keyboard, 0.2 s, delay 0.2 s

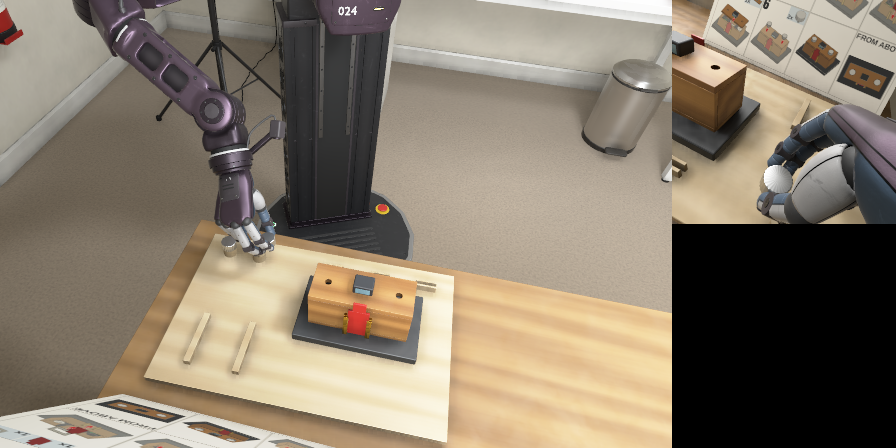R -86 578 509, 42 91 -7, -16 0 -99, 19, tips 13 22 105, 20 53 105, 6 55 106, -8 33 52, -18 33 47. Camera 649, 3 73 69, 100 -4 0

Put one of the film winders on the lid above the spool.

> d36 r30 s21 e2 x15
